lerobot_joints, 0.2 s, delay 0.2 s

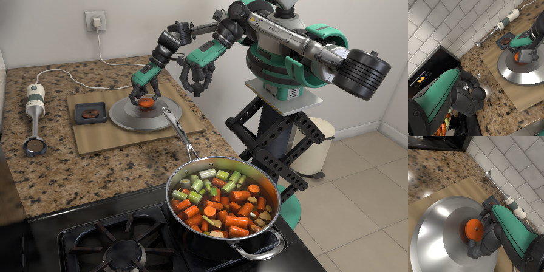R joints 76 32 -68 105 -135 83 -126, 541 -29 964, 0 0 -100, 98 21 0, 33, tips 14 14 112, 15 79 114, 6 45 63, -10 43 56, -22 42 51. L joints 127 64 -95 128 81 -82 62, 443 174 1113, 0 0 -100, -100 4 0, 32, tips 15 -23 124, 23 -70 125, 6 -70 125, -10 -43 56, -22 -42 51. Torso joints 249. Base. Camera 800 932 1521, -38 -73 -57, -91 42 7
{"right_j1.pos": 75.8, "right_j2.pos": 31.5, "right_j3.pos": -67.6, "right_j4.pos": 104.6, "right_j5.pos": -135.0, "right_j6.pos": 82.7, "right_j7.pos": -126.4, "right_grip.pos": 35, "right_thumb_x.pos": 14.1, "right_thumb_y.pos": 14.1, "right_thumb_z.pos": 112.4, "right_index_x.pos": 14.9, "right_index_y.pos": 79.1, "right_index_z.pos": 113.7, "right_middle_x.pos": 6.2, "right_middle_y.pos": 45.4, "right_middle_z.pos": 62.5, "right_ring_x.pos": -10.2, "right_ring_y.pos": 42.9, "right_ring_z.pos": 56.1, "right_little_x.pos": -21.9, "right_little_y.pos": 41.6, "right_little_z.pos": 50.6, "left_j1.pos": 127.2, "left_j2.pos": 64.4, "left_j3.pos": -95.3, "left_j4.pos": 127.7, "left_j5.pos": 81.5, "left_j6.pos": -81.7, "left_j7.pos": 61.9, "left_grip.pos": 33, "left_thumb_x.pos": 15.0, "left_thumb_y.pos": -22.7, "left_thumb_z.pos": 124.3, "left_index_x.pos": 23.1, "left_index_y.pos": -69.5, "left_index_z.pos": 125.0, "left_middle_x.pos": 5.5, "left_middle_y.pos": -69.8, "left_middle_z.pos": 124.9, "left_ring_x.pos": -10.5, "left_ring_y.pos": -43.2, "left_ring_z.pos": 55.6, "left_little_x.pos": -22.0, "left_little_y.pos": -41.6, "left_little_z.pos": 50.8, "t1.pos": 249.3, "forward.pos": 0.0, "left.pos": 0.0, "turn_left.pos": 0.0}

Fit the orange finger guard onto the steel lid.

{"right_j1.pos": 75.4, "right_j2.pos": 31.6, "right_j3.pos": -67.9, "right_j4.pos": 104.5, "right_j5.pos": -135.4, "right_j6.pos": 82.2, "right_j7.pos": -126.3, "right_grip.pos": 36, "right_thumb_x.pos": 14.2, "right_thumb_y.pos": 12.8, "right_thumb_z.pos": 114.2, "right_index_x.pos": 15.0, "right_index_y.pos": 79.8, "right_index_z.pos": 115.3, "right_middle_x.pos": 6.2, "right_middle_y.pos": 44.6, "right_middle_z.pos": 63.2, "right_ring_x.pos": -10.6, "right_ring_y.pos": 42.4, "right_ring_z.pos": 55.7, "right_little_x.pos": -21.6, "right_little_y.pos": 41.6, "right_little_z.pos": 50.5, "left_j1.pos": 127.8, "left_j2.pos": 59.6, "left_j3.pos": -95.8, "left_j4.pos": 127.5, "left_j5.pos": 78.7, "left_j6.pos": -90.1, "left_j7.pos": 78.3, "left_grip.pos": 17, "left_thumb_x.pos": 18.3, "left_thumb_y.pos": -54.6, "left_thumb_z.pos": 113.3, "left_index_x.pos": 21.7, "left_index_y.pos": -52.6, "left_index_z.pos": 120.1, "left_middle_x.pos": 5.9, "left_middle_y.pos": -55.1, "left_middle_z.pos": 119.8, "left_ring_x.pos": -10.7, "left_ring_y.pos": -42.9, "left_ring_z.pos": 55.6, "left_little_x.pos": -21.2, "left_little_y.pos": -40.7, "left_little_z.pos": 51.6, "t1.pos": 249.3, "forward.pos": 0.1, "left.pos": 0.0, "turn_left.pos": 0.0}
